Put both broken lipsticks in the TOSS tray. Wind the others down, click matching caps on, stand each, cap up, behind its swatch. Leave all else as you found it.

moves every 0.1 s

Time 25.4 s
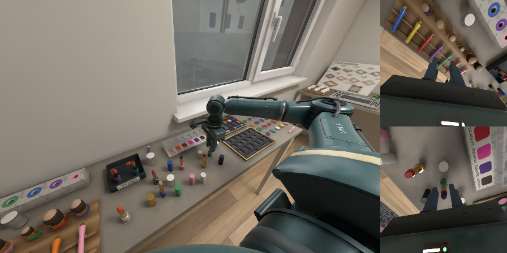C535 R525606356500600500463500593028e594544326 L389579262500600500544500590030e374532189

R500507500
hold
hold
R500500500500500500472
hold
hold
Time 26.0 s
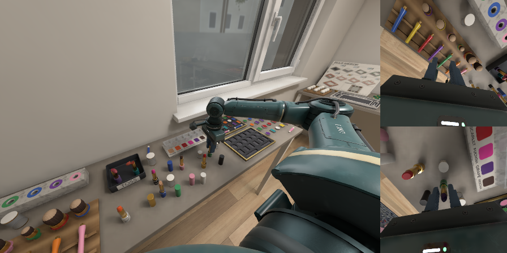C535 R525607356500600500463500593023e594544326 L389579262500600500544500590030e374532189

hold
hold
hold
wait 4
Re500507499
Re500511499
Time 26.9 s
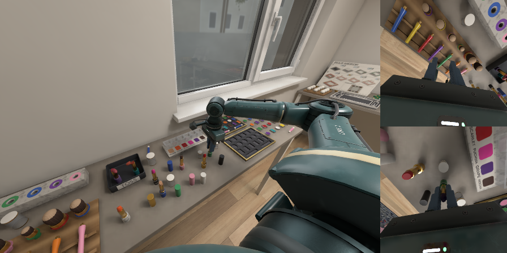C535 R525607356500600500463500593014e594545326 L389579262500600500544500590030e374531189

Re499514499
hold
Re499511499
R500500501e500514498
R500502500500502500500e500513498
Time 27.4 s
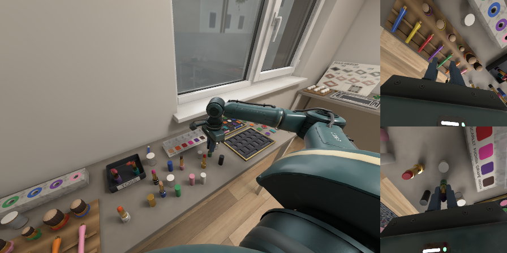C535 R525607356500600500463500593014e594552325 L389580262500600500544500590030e374532189

R500505501500507500500
R500507500500516500500
R500508500500533500500
R500508500500547501500
R500508500500553501500
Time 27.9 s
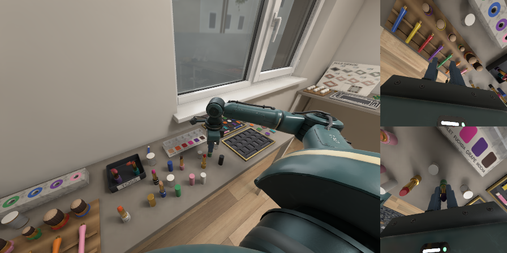C535 R525607356500600500518500598014e593554325 L389580262500600500544500590030e374532189

R500508500500554501500
R500508500499555501500
R500508499499554501500
R500508499500554500500
R500508499500555500500
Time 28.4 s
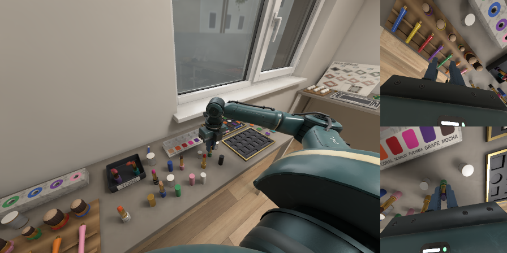C535 R525607357500600501593499538014e593555325 L389580262500600500544500590030e374532189

R500508499499555501500e500499500
R500508499499554501500
R500508499499554501500
R500508499500554501500
R500508499500554501500
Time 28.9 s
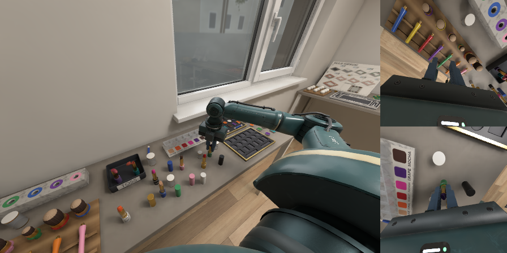C535 R525607357500600501582500442014e593556325 L389580262500600500544500590030e374532189

R499508499499554501500
R499508499499555501500
R499508499500555501500
R499508499500554501500e500499500
R499507499500548501500e499502500
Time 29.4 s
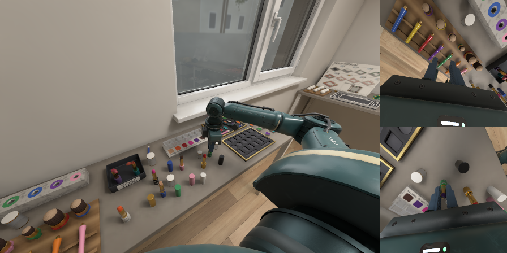C535 R525607356501600500505500400014e593556325 L389580262500600500544500590030e374532189

R499503500500531501500e499510498
R499500500500512501510e497514498
R499500500500496500500
R500500499500481500500
R500500500500464500500
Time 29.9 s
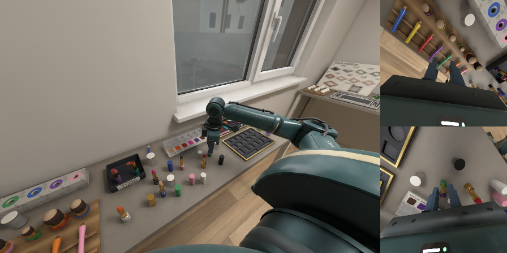C535 R525607356500600500498500400024e592560324 L389580262500600500544500590030e374532189

R500500500500451500500
R500500500500445500500
R500500500500444499500
R500500500500444499500
R500500500500444500500
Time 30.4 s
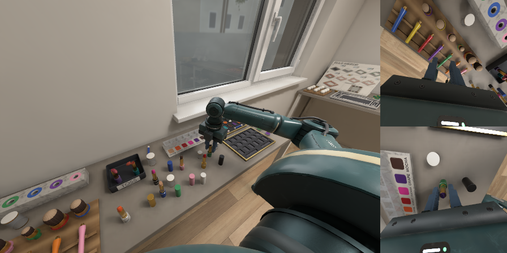C535 R525607356500600500584500445024e593559324 L389580262500600500544500590030e374532189

R500500500500445500500
R500500500500445499500
R500500500500444499500
R500500500500444499500
R500500500500445500500
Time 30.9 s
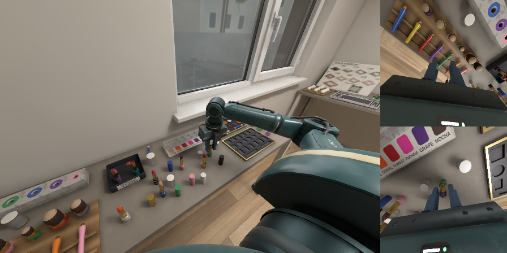C535 R525607356500600500594500535024e593559324 L389580262500600500544500590030e374532189

R500500500500445500500
R500500500500444500500
R500500500500444499500e501495501
R500500500501445499500
R500500500500445500500
